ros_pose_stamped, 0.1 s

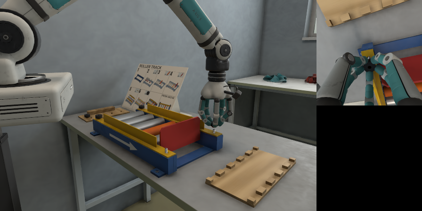R 646 75 107, 0 0 -100, -74 67 0, 23, tips 0 -18 146, 18 -6 146, 12 17 146, -11 17 146, -19 -6 146. Base. Camera 251 -632 378, 25 94 -26, 97 -26 -2
pose: {position: {x: 0.6458, y: 0.0750, z: 0.1071}, orientation: {x: 0.406, y: -0.914, z: 0.001, w: 0.001}}
gripper: {position: 0.0233}
thumb: {thumb_x: 0.0000, thumb_y: -0.0181, thumb_z: 0.1459}
index: {index_x: 0.0181, index_y: -0.0058, index_z: 0.1460}
middle: {middle_x: 0.0124, middle_y: 0.0166, middle_z: 0.1456}
ring: {ring_x: -0.0115, ring_y: 0.0167, ring_z: 0.1460}
little: {little_x: -0.0187, little_y: -0.0058, little_z: 0.1458}
base: {forward: 0.0000, left: 0.0000, turn_left: 0.000}

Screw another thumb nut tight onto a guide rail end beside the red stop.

pose: {position: {x: 0.6458, y: 0.0754, z: 0.1056}, orientation: {x: 0.406, y: -0.914, z: 0.001, w: 0.001}}
gripper: {position: 0.0083}
thumb: {thumb_x: 0.0000, thumb_y: -0.0080, thumb_z: 0.1403}
index: {index_x: 0.0023, index_y: -0.0023, index_z: 0.1379}
middle: {middle_x: 0.0017, middle_y: 0.0054, middle_z: 0.1376}
ring: {ring_x: -0.0022, ring_y: 0.0030, ring_z: 0.1366}
little: {little_x: -0.0045, little_y: 0.0008, little_z: 0.1371}
base: {forward: 0.0000, left: 0.0001, turn_left: 0.000}
